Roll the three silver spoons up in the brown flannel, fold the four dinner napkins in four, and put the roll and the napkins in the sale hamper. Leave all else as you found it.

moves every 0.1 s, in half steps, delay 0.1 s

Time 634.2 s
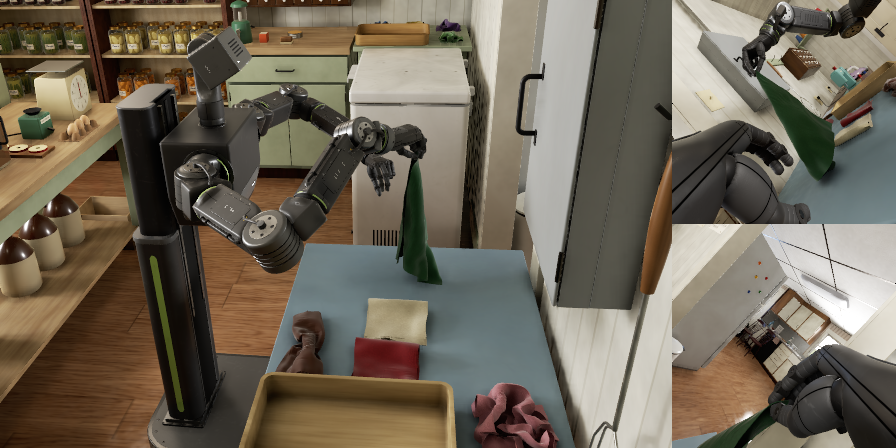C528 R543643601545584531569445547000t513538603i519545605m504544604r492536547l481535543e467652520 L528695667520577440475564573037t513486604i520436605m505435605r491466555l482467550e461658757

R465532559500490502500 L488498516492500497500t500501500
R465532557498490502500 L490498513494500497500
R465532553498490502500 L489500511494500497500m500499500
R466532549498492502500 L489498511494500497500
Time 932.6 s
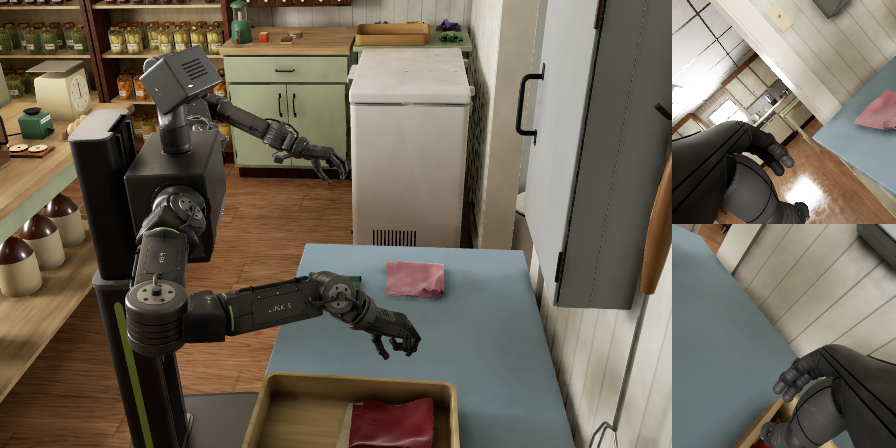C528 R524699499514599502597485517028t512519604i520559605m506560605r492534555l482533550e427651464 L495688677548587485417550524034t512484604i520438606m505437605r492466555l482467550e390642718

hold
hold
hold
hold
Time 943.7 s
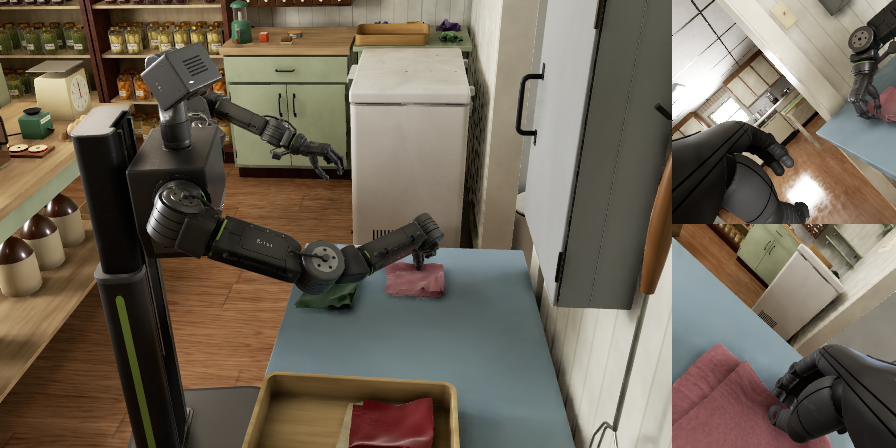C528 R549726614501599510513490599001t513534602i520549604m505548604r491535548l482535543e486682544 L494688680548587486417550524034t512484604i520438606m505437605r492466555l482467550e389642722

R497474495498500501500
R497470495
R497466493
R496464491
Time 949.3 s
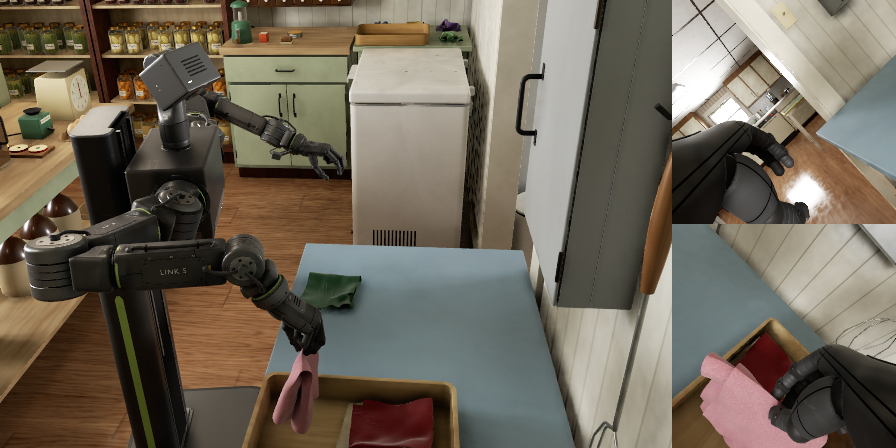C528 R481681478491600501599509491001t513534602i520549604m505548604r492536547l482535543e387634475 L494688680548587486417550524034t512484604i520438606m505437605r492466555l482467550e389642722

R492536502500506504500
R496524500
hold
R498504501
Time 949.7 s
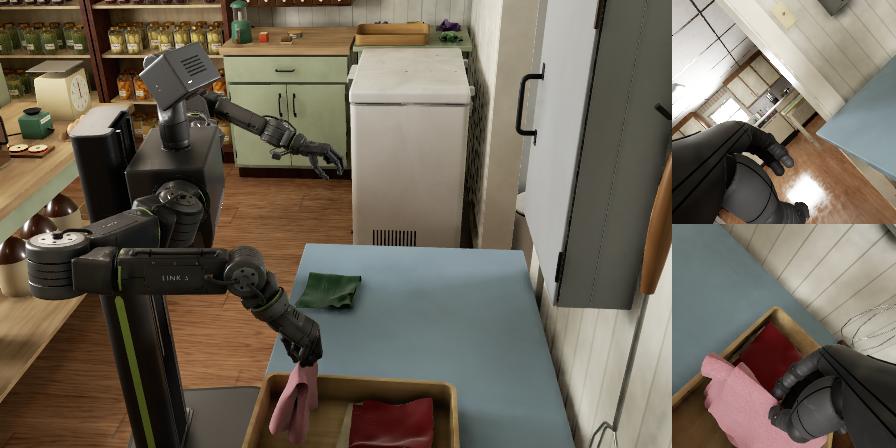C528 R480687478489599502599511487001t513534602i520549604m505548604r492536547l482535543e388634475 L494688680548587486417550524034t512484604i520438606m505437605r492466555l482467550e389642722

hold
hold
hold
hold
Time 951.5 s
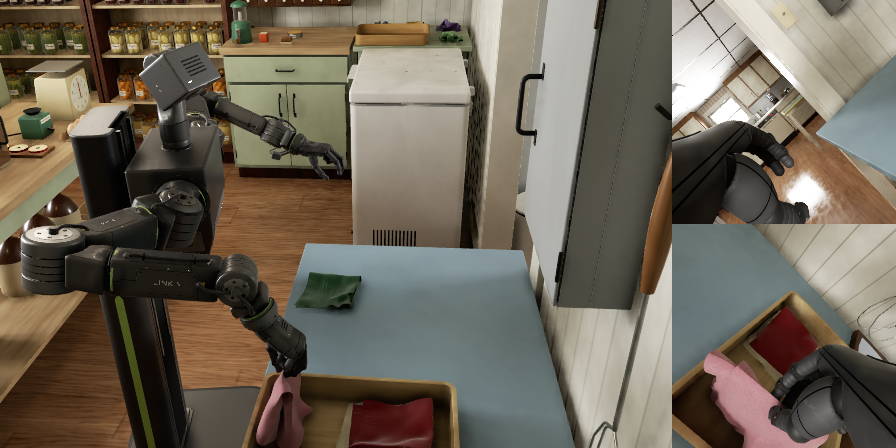C528 R472692477479598502597521492001t513534602i520549604m505548604r492536547l482535543e385632476 L494688680548587486417550524034t512484604i520438606m505437605r492466555l482467550e389642722

R471504505500496509500t501506498
R478504504500496509500
R487508502
R498512501501498506500
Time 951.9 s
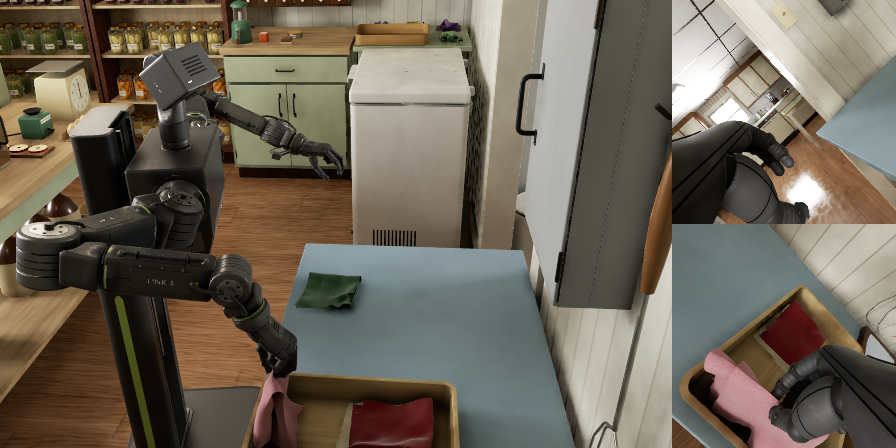C528 R467692478475597501597525494001t513535602i520549604m505548604r492536547l482535543e383631478 L494688680548587486417550524034t512484604i520438606m505437605r492466555l482467550e389642722

R508516498
R517520499
R522522496
R527522496499502503500
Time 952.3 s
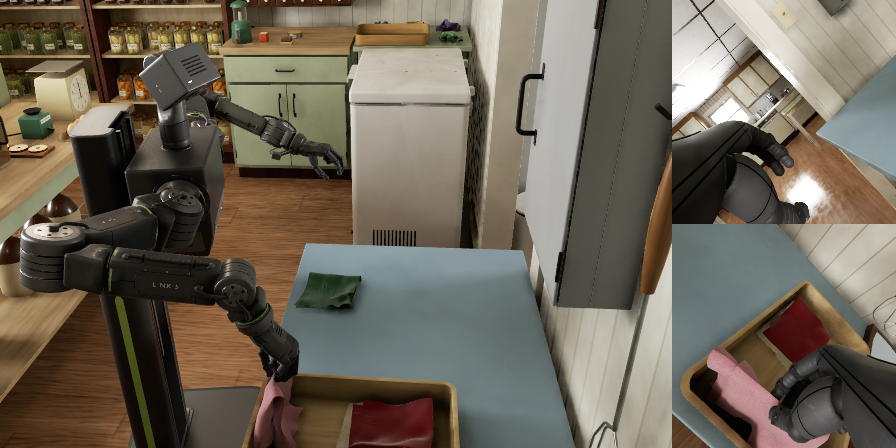C528 R468695478472596502596528494001t513535603i520549604m505548604r492536547l482535543e385631477 L494688680548587486417550524034t512484604i520438606m505437605r492466555l482467550e389642722

R531524496
R536526496
R538528495501502502500
R539528495501502502500
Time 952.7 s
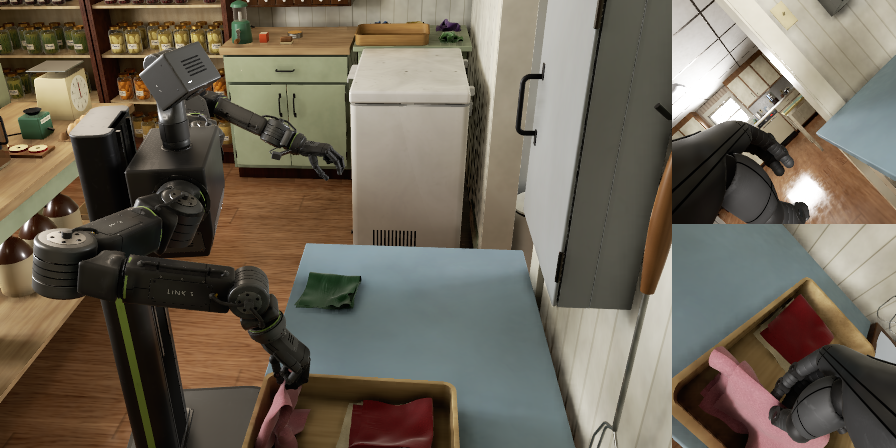C528 R473699477471596502596529494001t513535602i520549604m505548604r492536547l482535543e390633474 L494688680548587486417550524034t512484604i520438606m505437605r492466555l482467550e389642722

R539528495
R539528495499502503500
R540528496m500496499
R539528495498504501500
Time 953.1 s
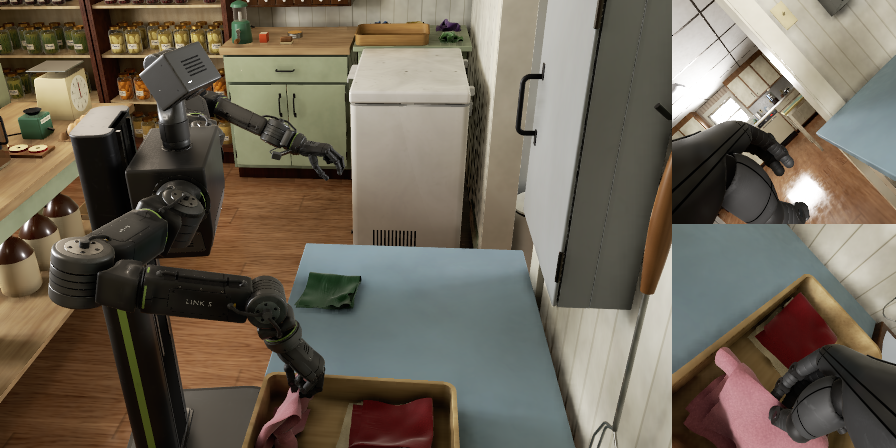C528 R479703476470595503595530493001t513535602i520549604m505548604r492536547l482535543e397635471 L494688680548587486417550524034t512484604i520438606m505437605r492466555l482467550e389642722

R539528495
R539528495501504502500i499497499
R539530495
R539530497501502502500
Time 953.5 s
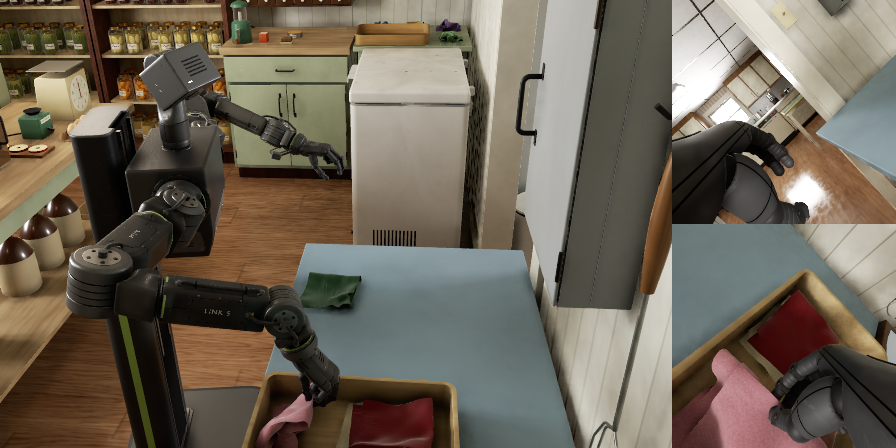C528 R485708475469595503595531491001t513535603i519549604m505548604r492536547l482535543e404638469 L494688680548587486417550524034t512484604i520438606m505437605r492466555l482467550e389642722

R536532496
R536532496498502501500
R533532495
R534530497501502502500
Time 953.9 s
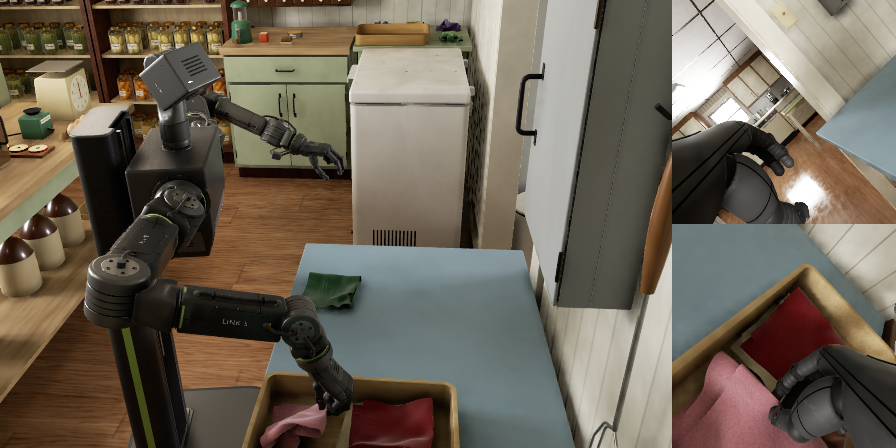C528 R491713475468595503594532490001t513534603i519549604m505548604r492536547l482535543e411642468 L494688680548587486417550524034t512484604i520438606m505437605r492466555l482467550e389642722

R531528496501502502500
R530526497
R527524496499502503500
R525522497
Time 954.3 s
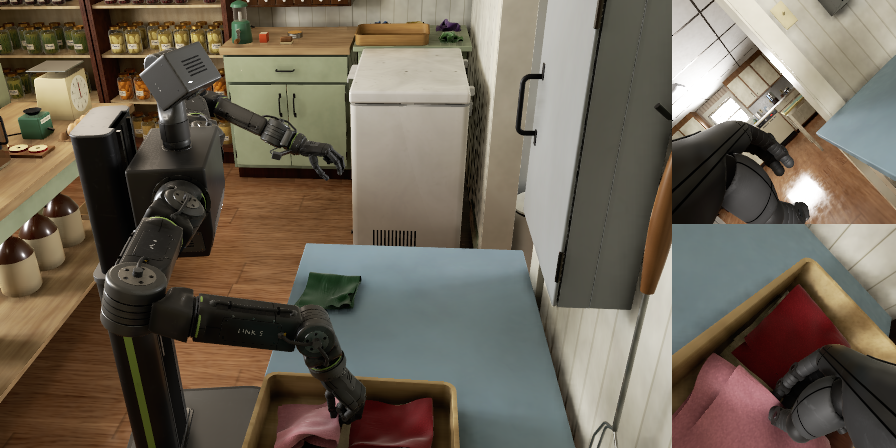C528 R496717474467594504594533490001t513534603i519549604m505548604r492536547l482535543e417646467 L494688680548587486417550524034t512484604i520438606m505437605r492466555l482467550e389642722

R521520497499504503500
R517516499
hold
hold
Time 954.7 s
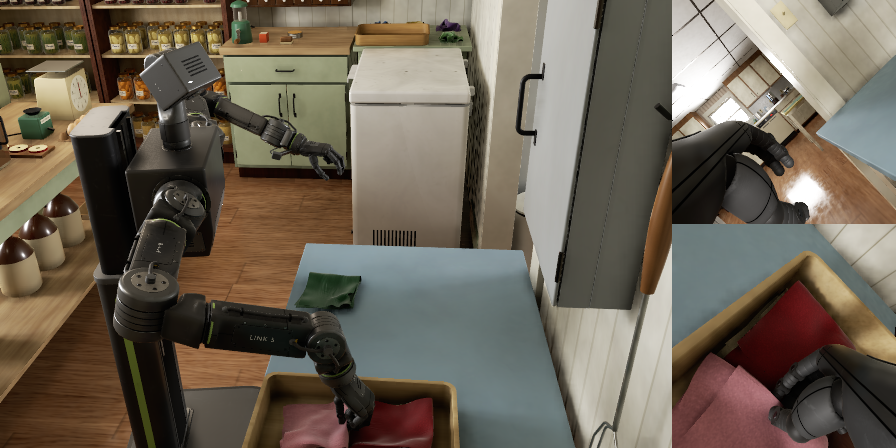C528 R500720473466594505593535488001t513534603i519548604m505548604r492536547l482535543e421649467 L494688680548587486417550524034t512484604i520438606m505437605r492466555l482467550e389642722

hold
hold
R500498500499500494500
R502500499499500489500
R504500498499500483500t501503499i500498500m500498499r500500501l500500501
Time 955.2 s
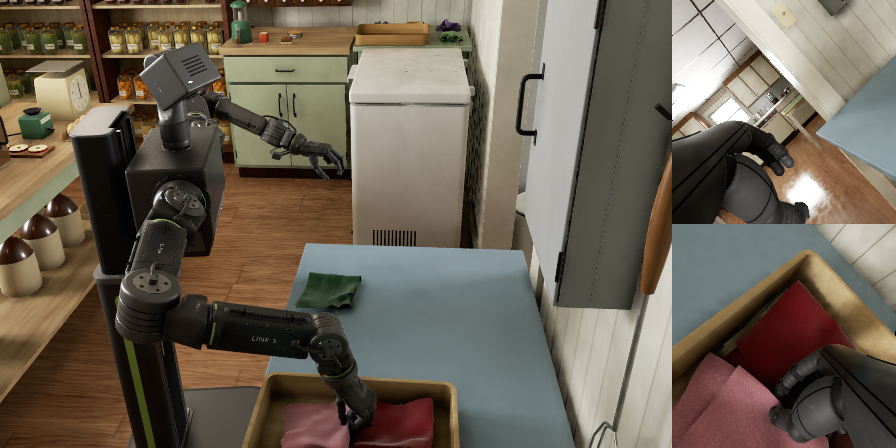C528 R500721473466594504593534488001t513534603i519548604m505548604r492536547l482535543e422649468 L494688680548587486417550524034t512484604i520438606m505437605r492466555l482467550e389642722

R504500500497500479500t500496501i501502501m500503501r500498505l501498504
R504500500497500475500t500491502i501505501m500506501l501497505
R504500500497500475500r500499507l501498505
R502500499497500475500t500493501i500504500m500504500
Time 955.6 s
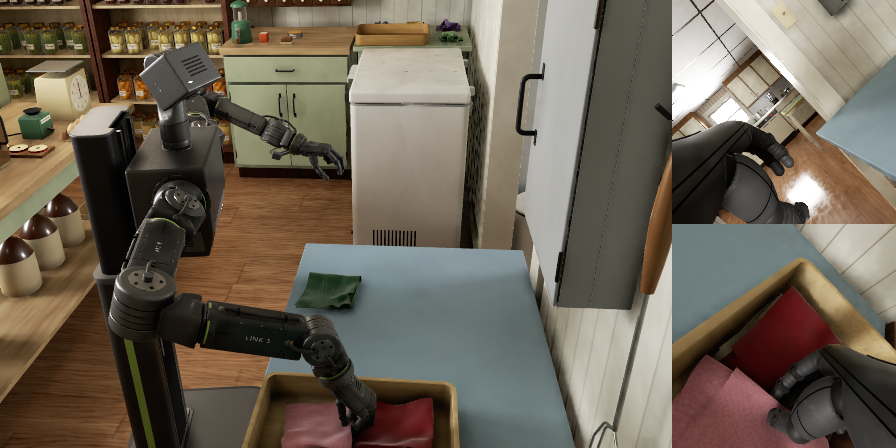C528 R501721473475597503596525487007t513531604i520550605m505550605r492534551l482533546e420648467 L494688680548587486417550524034t512484604i520438606m505437605r492466555l482467550e389642722

R502500499497500475500r500500503l500500502
R502500499497500475500m500502500
R500500500498500477500t500498500i500502500l500500501
R501500502497500479500
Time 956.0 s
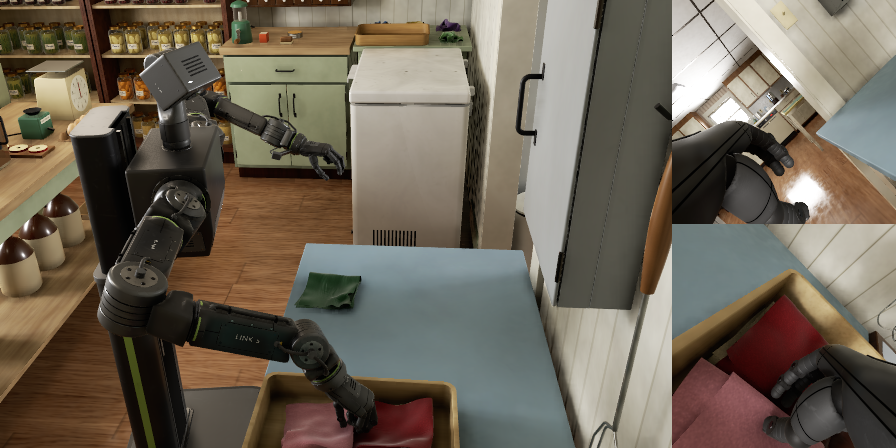C528 R503721473488599501598512487017t513524604i520554605m505554605r492534555l482533549e416646467 L494688680548587486417550524034t512484604i520438606m505437605r492466555l482467550e389642722

R501498502497500479500m500501500
R503498501497500479500t500499500
R504498500499498479500t500499500i500501500m500501500
R506496499498498481500
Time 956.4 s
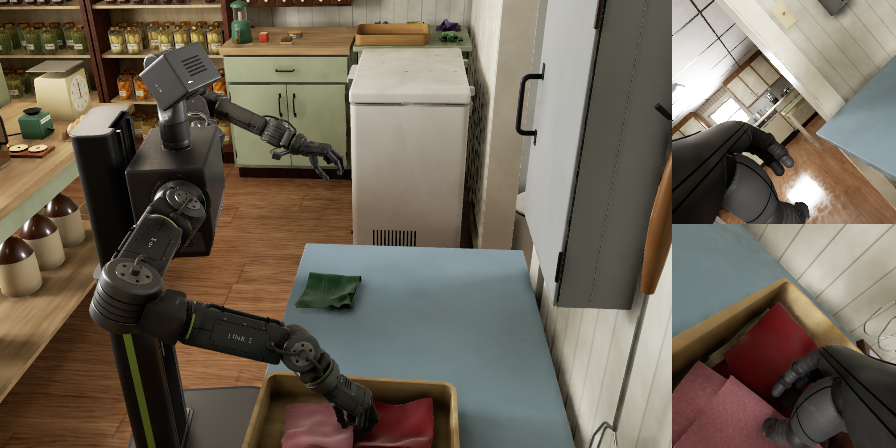C528 R503721473499600500599501487020t513523604i520556605m505556605r492534555l482533550e414644468 L494688680548587486417550524034t512484604i520438606m505437605r492466555l482467550e389642722

R506496499499500485500t500499500m500501500
R505492502
R504488500t500499500i500501500
R504480500
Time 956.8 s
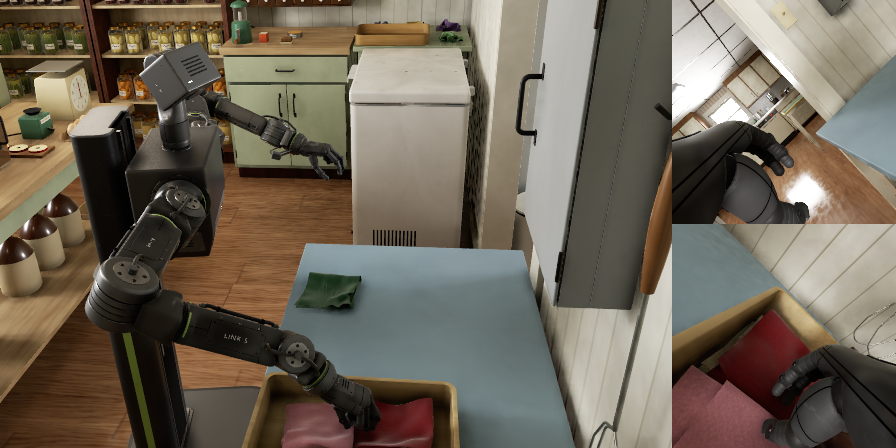C528 R505721473508600499599492487022t512522604i520557605m505557605r492534555l482533550e413644468 L494688680548587486417550524034t512484604i520438606m505437605r492466555l482467550e389642722

R504472500t500499500m500501500e494500501
R503466501499500503500e489498501
R500462500t500499500
R496458502500498504500
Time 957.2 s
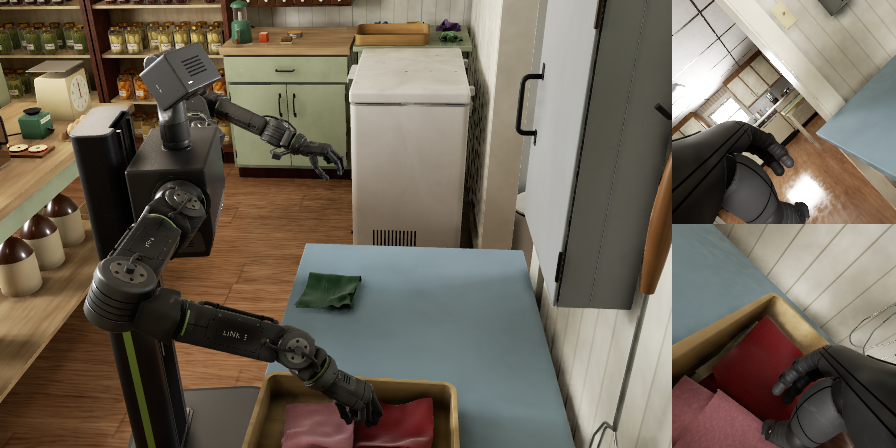C528 R506718473508600499599492487023t512521604i520558605m505557605r492534555l482533550e412644468 L494688680548587486417550524034t512484604i520438606m505437605r492466555l482467550e389642722

R494456505500496504500t500499500i500501500m500501500
R488450512501492506500
R484446518501490506500t500499500i500501500
R480444523502488508500i500501500
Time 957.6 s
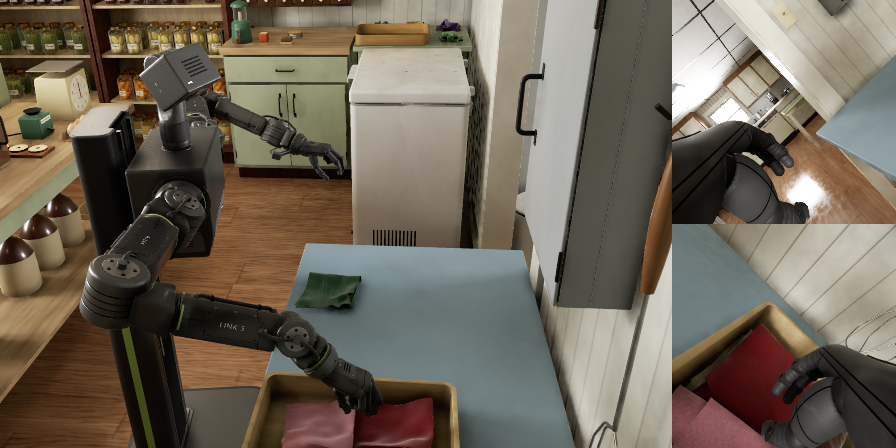C528 R505711473506600499599494488025t512521604i520558605m505558605r492534555l482533550e410642468 L494688680548587486417550524034t512484604i520438606m505437605r492466555l482467550e389642722

R478446524502488508500t500498500i500501500m500501500
R480452523501488506500
R484460517501490506500
R488474512
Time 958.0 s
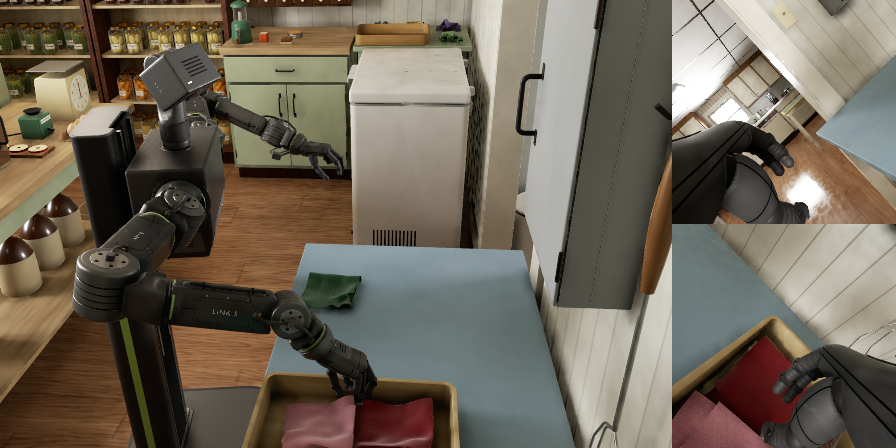C528 R502703476502600500600498494027t512519604i520559605m505559605r492534555l482533550e406639469 L494688680548587486417550524034t512484604i520438606m505437605r492466555l482467550e389642722

R493486508501496502500
hold
hold
hold
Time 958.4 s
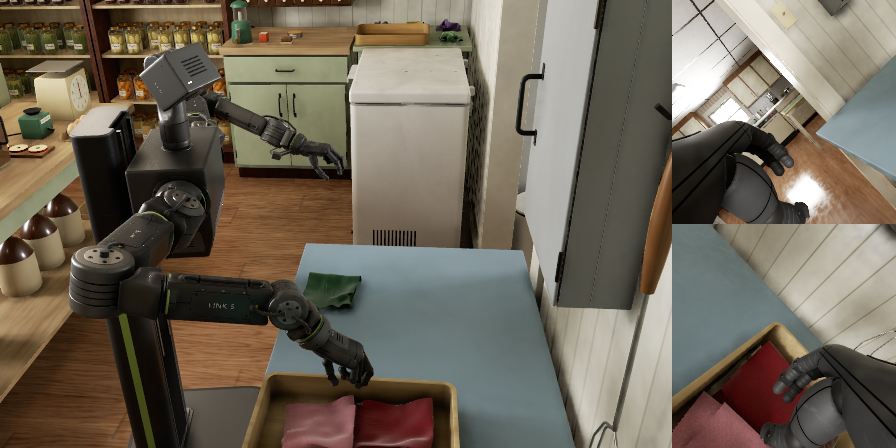C528 R501700478500600500600500498028t512519604i520559605m505559605r492534555l482533550e405638469 L494688680548587486417550524034t512484604i520438606m505437605r492466555l482467550e389642722

R500494513500494500500
R499490529500488500500
R500486551500480500500
R499484567500476500500
R497484583500470500500
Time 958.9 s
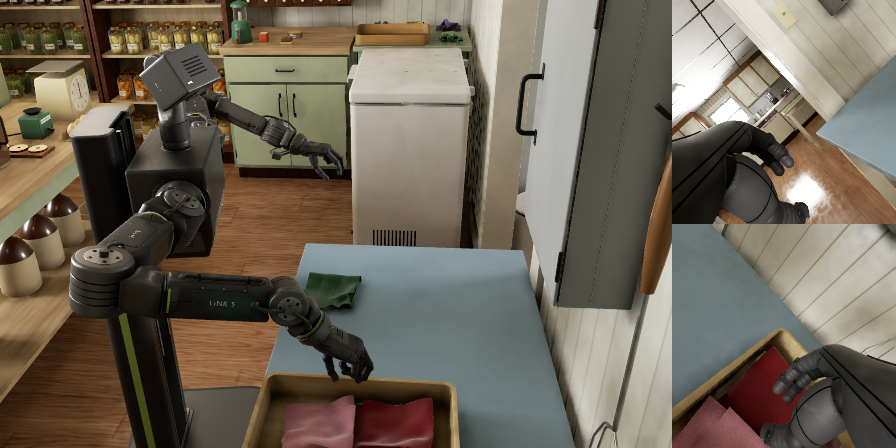C528 R501699481500600500600500502028t512519604i520559605m505559605r492534555l482533550e405638469 L494688680548587486417550524034t512484604i520438606m505437605r492466555l482467550e389642722

R496484595500466500500
R496484604500462500500
R498484612500460500500
R496484617500458500500
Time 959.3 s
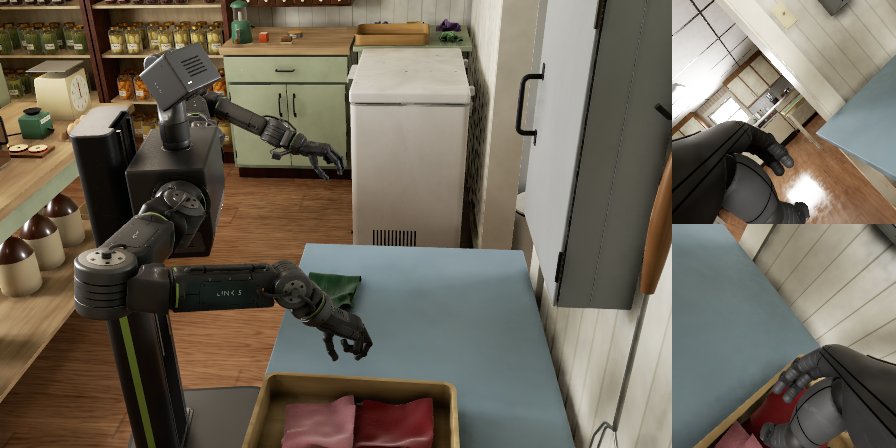C528 R500697495500600500598500519028t512519604i520559605m505559605r492534555l482533550e407639469 L494688680548587486417550524034t512484604i520438606m505437605r492466555l482467550e389642722

R496486622501458502500i500501500m500501500
R496488622501456502500
R496490622501458502500
R495492620502458499500
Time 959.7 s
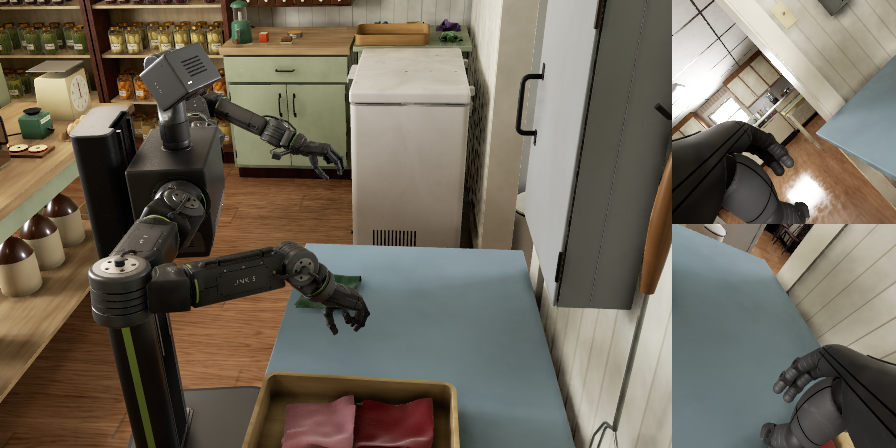C528 R500695513500600499592500540029t512519604i520560605m505560605r492534555l482533550e414643468 L494688680548587486417550524034t512484604i520438606m505437605r492466555l482467550e389642722

R495496620502460499500
R493502625500458500500
R493508630500458500500
R492514637498456501500e615562527
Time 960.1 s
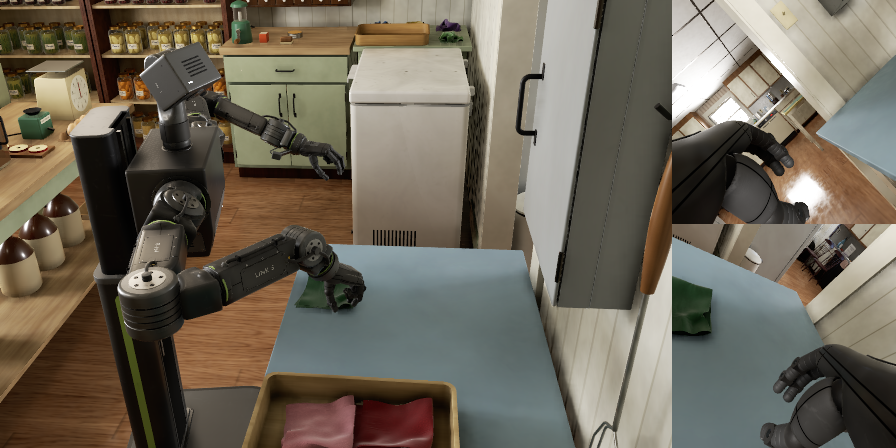C528 R500694531500600500581500559029t512519604i520560605m505560605r492534555l482533550e425650468 L494688680548587486417550524034t512484604i520438606m505437605r492466555l482467550e389642722

R493518643501454502500e623562539
R490522647499454503500e629562552
R491524648498454501500e631562566
R491526644498456501500
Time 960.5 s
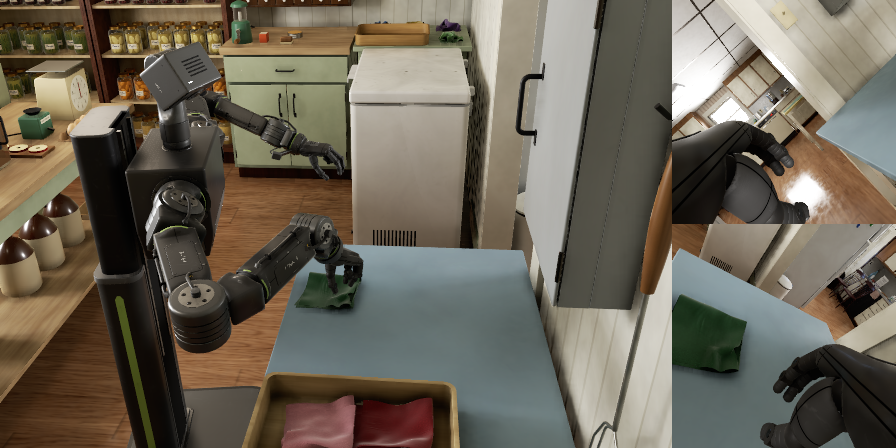C528 R499697552499600499565502576029t512519604i520560605m505560605r492534555l482533550e444659473 L494688680548587486417550524034t512484604i520438606m505437605r492466555l482467550e389642722

R491528639498458501500
R491532630498462501500
R490532620500466500500
R492532604500472500500
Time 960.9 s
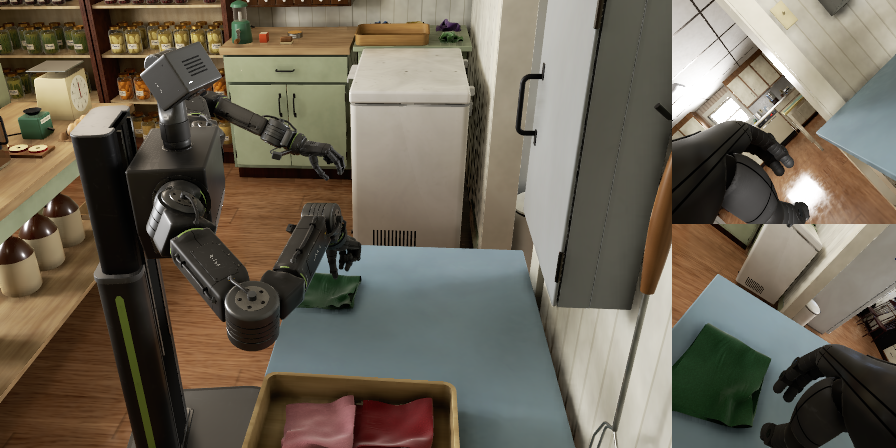C528 R498701574498600497546503589029t512519604i520560605m505560605r492534555l482533550e462668485 L494688680548587486417550524034t512484604i520438606m505437605r492466555l482467550e389642722

R492532590500478500500
R493534574500484500500
R493536565500488500500
R496540557500490500500
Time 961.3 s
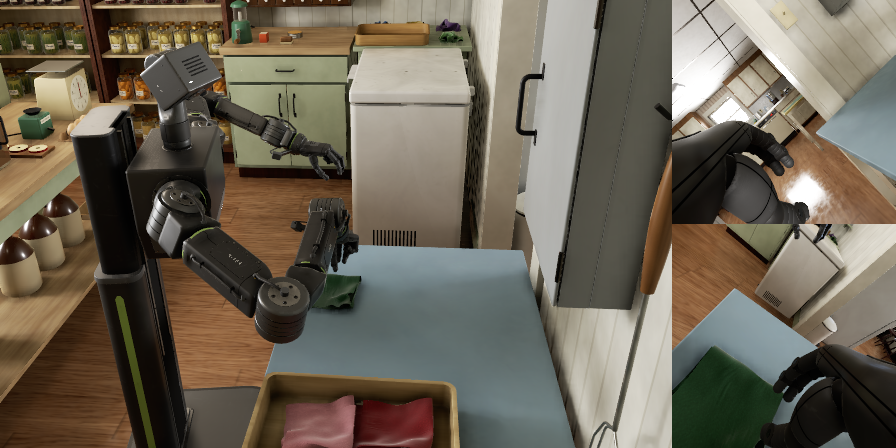C528 R497706589498600496534504594029t512519604i520560605m505560605r492534555l482533550e472674497 L494688680548587486417550524034t512484604i520438606m505437605r492466555l482467550e389642722

R494544554500490500500
R496548548
R496548544501494497500
R497544539501494497500
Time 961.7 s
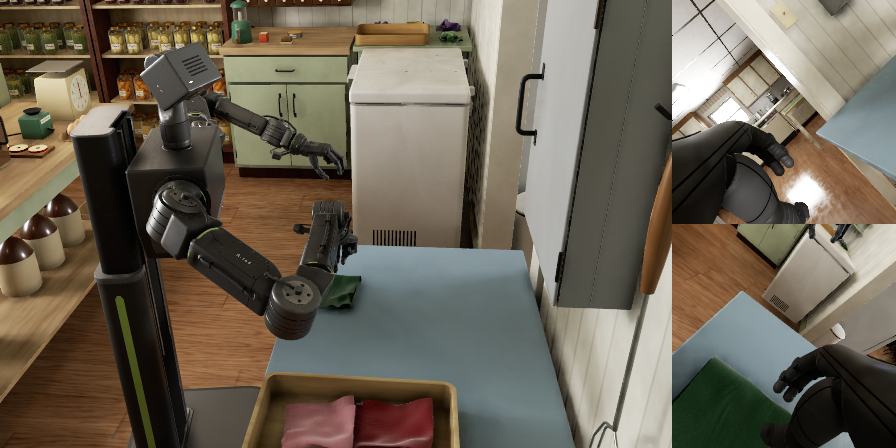C528 R497713597498600496529505596029t512519604i520560605m505560605r492534555l482533550e476679505 L494688680548587486417550524034t512484604i520438606m505437605r492466555l482467550e389642722

R496540533
R496534524500496500500
R497528517
hold
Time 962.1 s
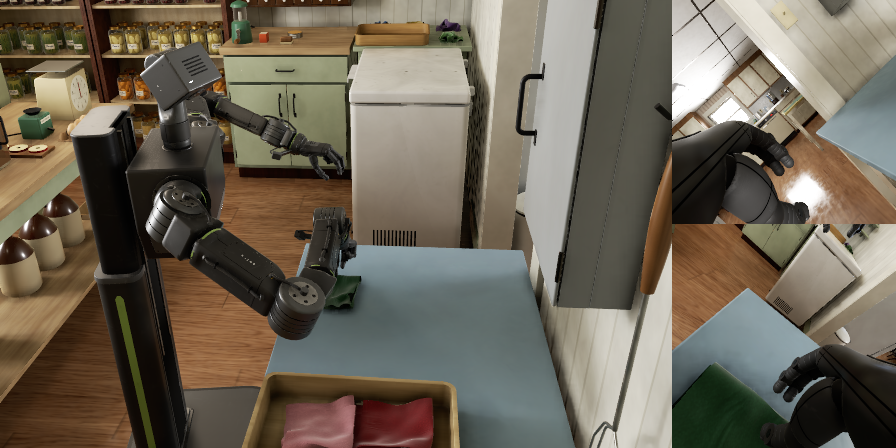C528 R496719603499600496526505596029t512519604i520560605m505560605r492534555l482533550e477683510 L494688680548587486417550524034t512484604i520438606m505437605r492466555l482467550e389642722

hold
hold
hold
R499500498
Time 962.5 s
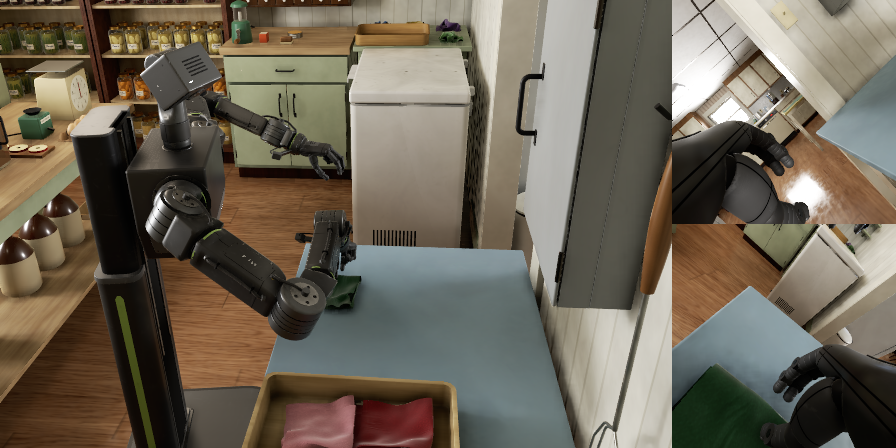C528 R496722605499600496526505597029t512519604i520560605m505560605r492534555l482533550e477684511 L494688680548587486417550524034t512484604i520438606m505437605r492466555l482467550e389642722

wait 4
R498500496
Re503492496
hold
R499498498
hold
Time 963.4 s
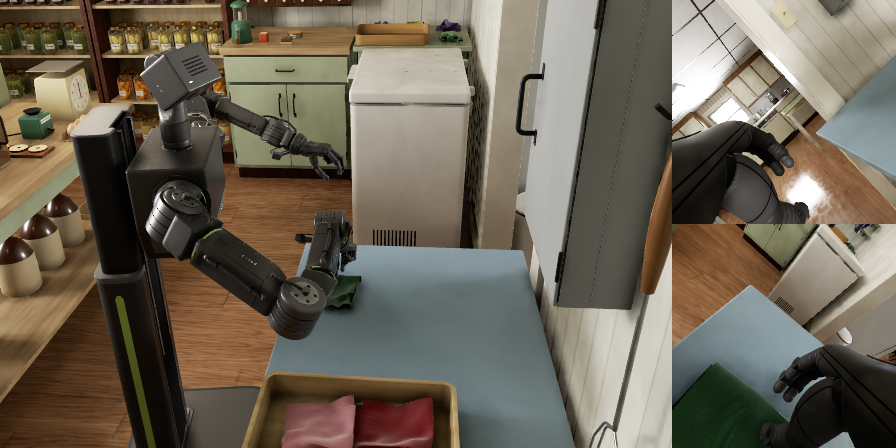C528 R496722604499600495526505597029t512519604i520560605m505560605r492534555l482533550e477683511 L494688680548587486417550524034t512484604i520438606m505437605r492466555l482467550e389642722

hold
hold
R497504499
R495508498
R493512499
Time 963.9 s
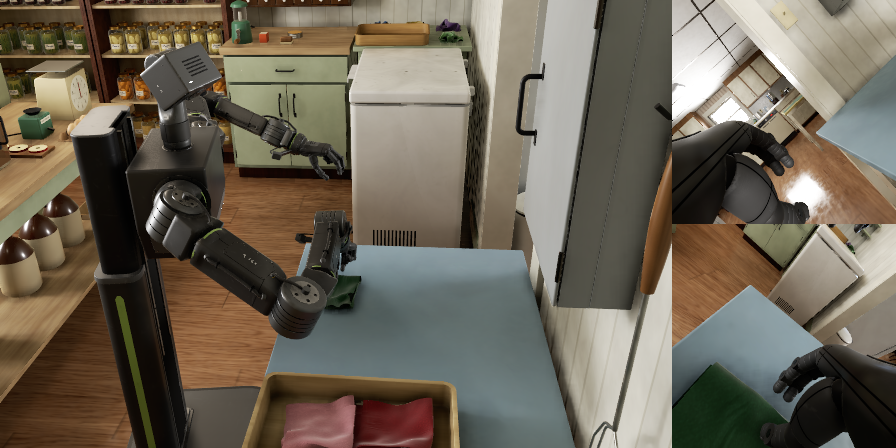C528 R496722604499600496526505597029t512519604i520560605m505560605r492534555l482533550e477683511 L494688680548587486417550524034t512484604i520438606m505437605r492466555l482467550e389642722

R495512498
R497512499
R497512499
R497512499
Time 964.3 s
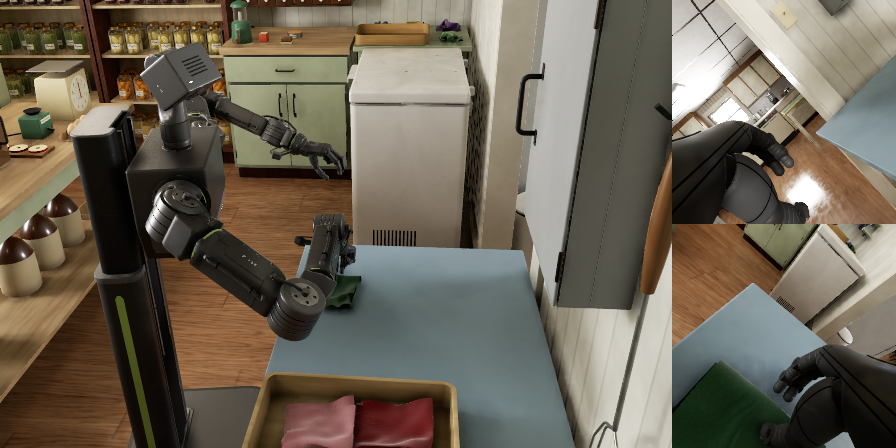C528 R496724604499600496526505597029t512519604i520560605m505560605r492534555l482533550e477684511 L494688680548587486417550524034t512484604i520438606m505437605r492466555l482467550e389642722

R497510499
R499510498
R499508498
R499506498
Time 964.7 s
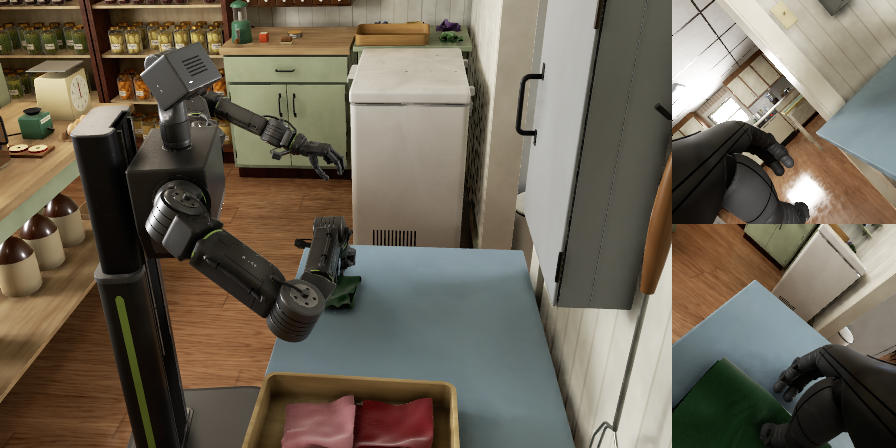C528 R496726604499600495526505596029t512519604i520560605m505560605r492534555l482533550e476685511 L494688680548587486417550524034t512484604i520438606m505437605r492466555l482467550e389642722

R499504498
hold
R499498498t501500500
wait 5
R496500497
Rt500505500i500498500m500498500
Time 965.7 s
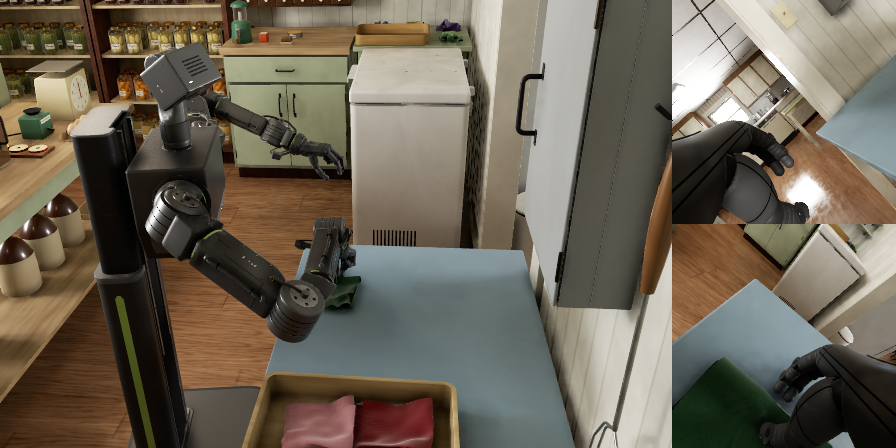C528 R496726604499600496526505597029t513519604i520560605m505560605r492534555l482533550e476685511 L494688680548587486417550524034t512484604i520438606m505437605r492466555l482467550e389642722

R497500495t500502500
R497500493t500502500i500499500m500499500
R497500493t500506498i499497499m500497499r500500499l500500499
R497500493t500504500i500496500m500496500r500500501l500500501
R497500493m500496500
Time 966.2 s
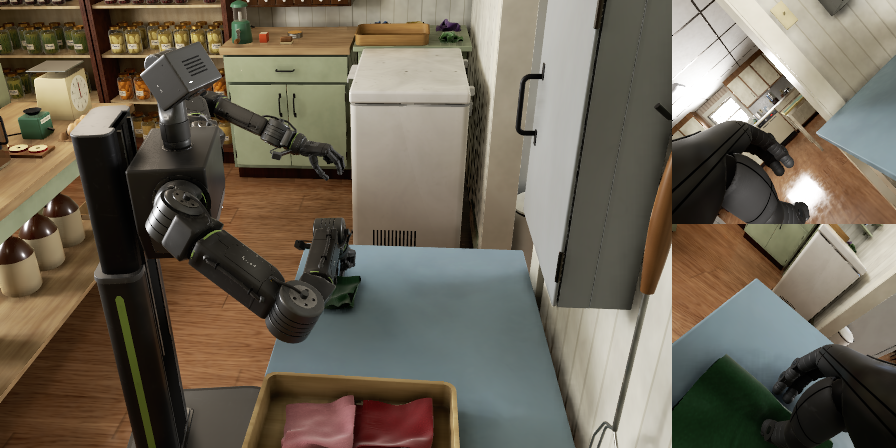C528 R496726604499600495526505596023t513522604i520558605m505558605r492534555l482533550e476685510 L494688680548587486417550524034t512484604i520438606m505437605r492466555l482467550e389642722

R497498493t500501501i500497501m500496501r500500501l500500501
R497498493504500498500i500499500m500499500
R497498493507500497500t500505499i500497499m500497499r500500498l500500498
R497498493515500495500t500499500i500499500m500499500r500500499l500500499
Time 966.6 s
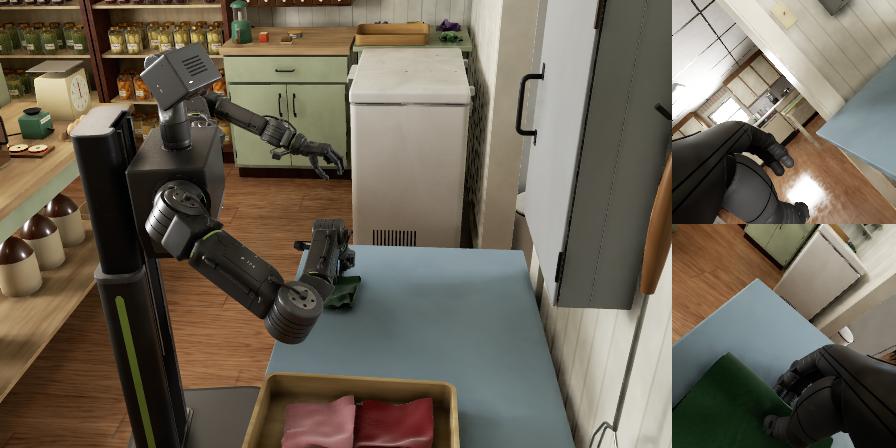C528 R495726603499600496526504597016t513526604i520554605m505554605r492534556l482533550e475685509 L494688680548587486417550524034t512484604i520438606m505437605r492466555l482467550e389642722

R496498491520500495500t500504499i500497499m500497499
R497496493522500494500t501507498i499496499m500496499r500500498l501501498
R497496493520500495500t501510497i499495498m500495498
Rr500500498
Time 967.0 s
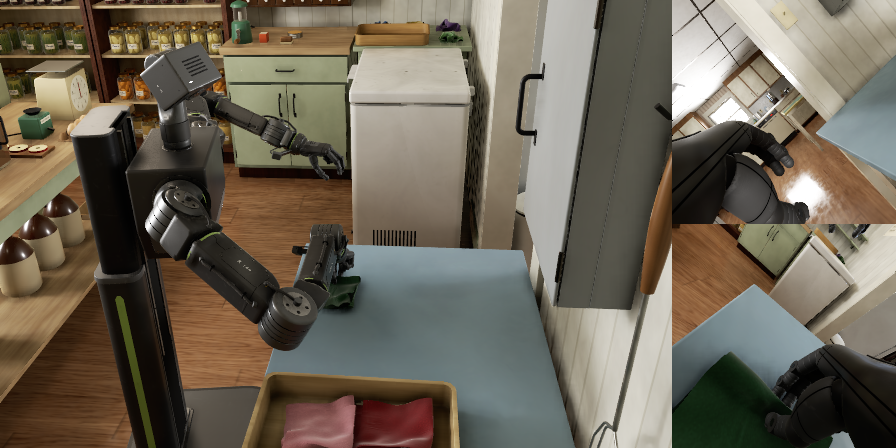C528 R495726602501600504526496597009t513529603i520551604m505551604r492534555l482533549e472686505 L494688680548587486417550524034t512484604i520438606m505437605r492466555l482467550e389642722

Ri500497499m500497499r500500498l500500498
R497498499504500498500i500498500r500500498
Ri500497500r500500498l500500498
Rr500500498l500500498
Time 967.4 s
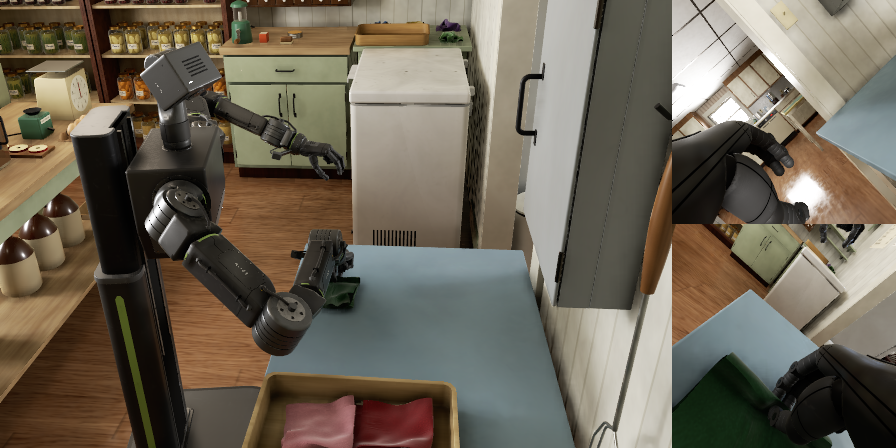C528 R495726602503599510526490596002t513534602i519549604m505549604r492534552l482533546e470687503 L494688680548587486417550524034t512484604i520438606m505437605r492466555l482467550e389642722

R499500498t500502500i500498500m500498500r500500498
Rr500500498l500501498
Rt500505499i499497499m500497499r500501498
Rt500506498i499496499m500496499
Rt500506498l500501499
Rr500501499
Rt500507498i500495499m500496498
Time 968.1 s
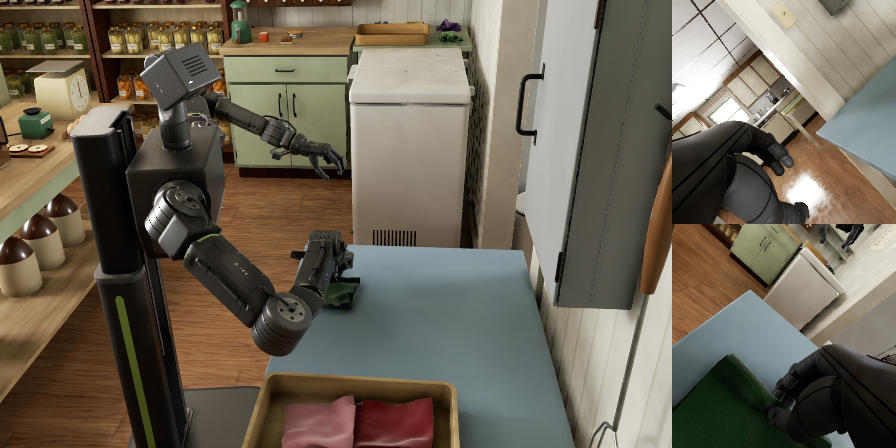C528 R495726602503599510526489596002t513533603i519548605m505548605r492535548l482535543e470687503 L494688680548587486417550524034t512484604i520438606m505437605r492466555l482467550e389642722

hold
Rr499501499
Ri499495498m499495498
Rt500508497
R499494498
R498488496
R498480496501498502500
R497474495
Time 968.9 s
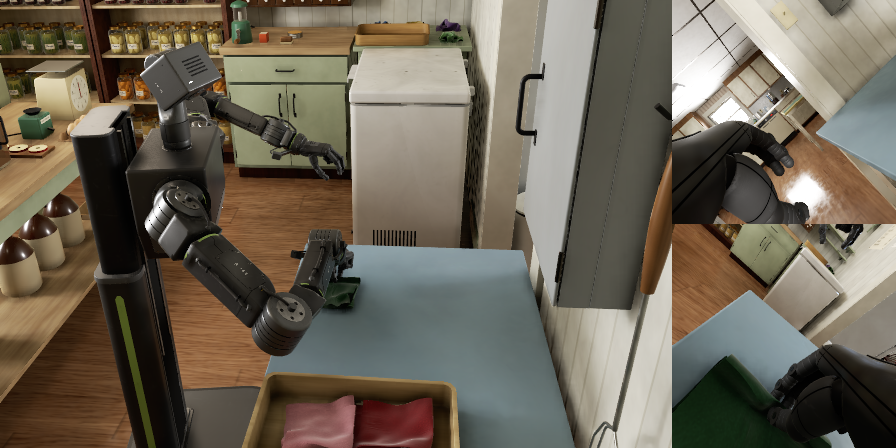C528 R495725602503599510526489596001t513533603i520548605m505547604r491536547l482535543e470687503 L494688680548587486417550524034t512484604i520438606m505437605r492466555l482467550e389642722

R497468493
R496464491
R497460488
R496456486500502500500
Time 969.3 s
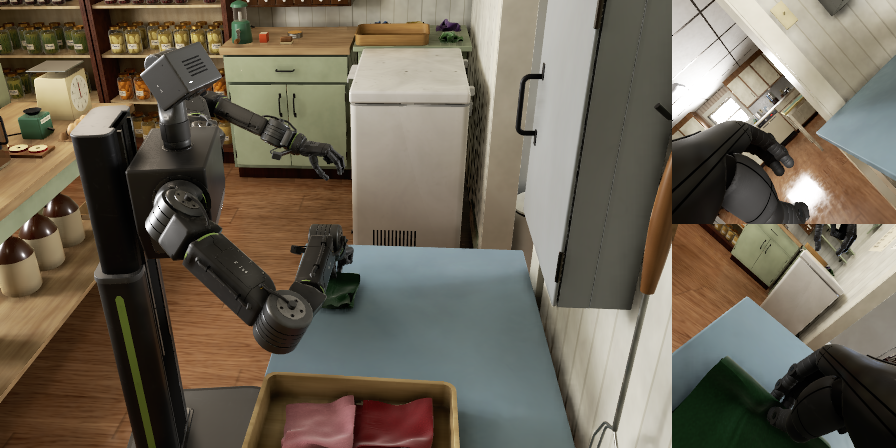C528 R495721601502599510525489596001t513533603i520547605m505547604r491536547l482535543e471685502 L494688680548587486417550524034t512484604i520438606m505437605r492466555l482467550e389642722

R497454484
R496450482500504500500
R496448478
R495446476500504500500
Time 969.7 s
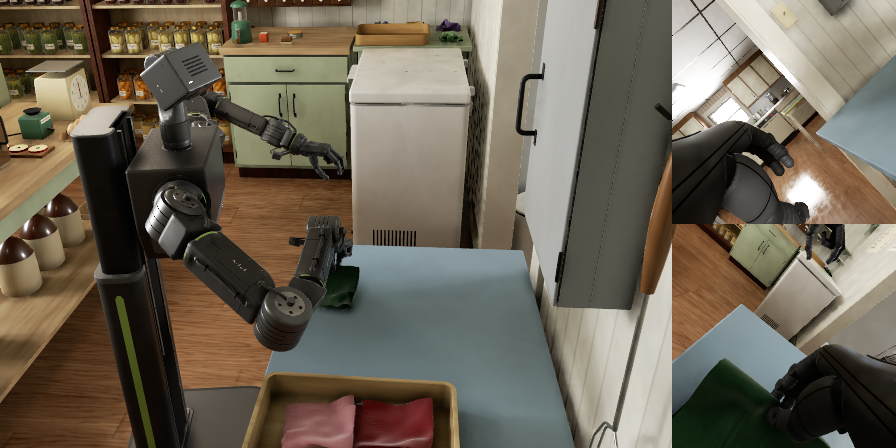C528 R495714599503599510526489596001t513533603i520547605m505547604r491536547l482535543e471681500 L494688680548587486417550524034t512484604i520438606m505437605r492466555l482467550e389642722

R494444474500504500500
R495444471500506500500
R494442469500508500500
R495440467500508500500
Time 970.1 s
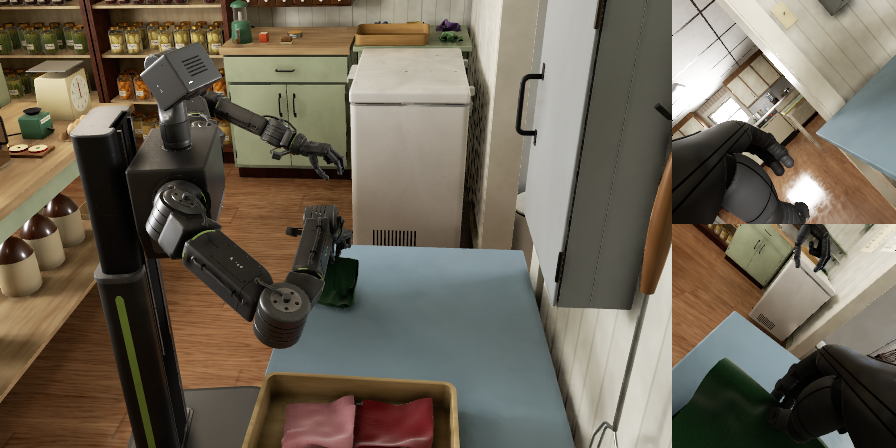C528 R494706596503599510528489595001t513533603i520547605m505547604r491536547l482535543e471677497 L494688680548587486417550524034t512484604i520438606m505437605r492466555l482467550e389642722

R495438462500510500500
R495436458500512500500
R495436456498514501500
R494436454498514501500
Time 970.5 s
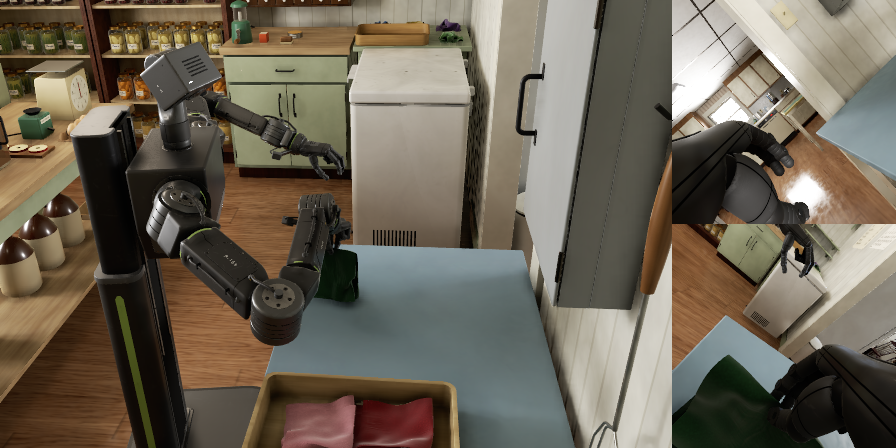C528 R494697590503599510533489594001t513533603i520547605m505547604r491536547l482535543e469672493 L494688680548587486417550524034t512484604i520438606m505437605r492466555l482467550e389642722

R495438456498514501500
R495444458498514501500
R496454464498512501500
R498464472t501508497
